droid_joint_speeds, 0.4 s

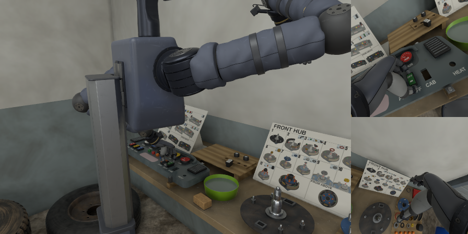R joints 109 47 -74 115 80 -97 66, 490 -166 1439, 0 0 -100, 100 0 0, 96, tips 15 -12 123, 21 106 124, 4 106 125, -13 107 122, -28 104 102. L joints -57 33 -1 126 -7 -31 57, 220 284 930, 5 -19 -98, -97 -25 0, 23, tips 15 -20 124, 14 -72 125, 6 -45 62, -10 -43 56, -22 -42 51. Torso joints 933. Base. Camera -215 -793 1492, 39 88 -27, 91 -41 -3

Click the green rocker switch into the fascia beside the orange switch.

[0.00, 0.00, 0.00, 0.00, 0.00, 0.00, 0.00, 0.00, 0.000, 0.000, 0.000, 0.000, 0.000, 0.000, 0.000, 0.000, 0.000, 0.000, 0.000, 0.000, 0.000, 0.000, 0.000, 0.02, -0.01, -0.01, -0.03, -0.01, 0.01, 0.00, 0.92, 0.000, 0.000, 0.000, 0.000, 0.000, 0.000, 0.000, 0.000, 0.000, 0.000, 0.000, 0.000, 0.000, 0.000, 0.000, 0.000, 0.000, 0.000, 0.000]
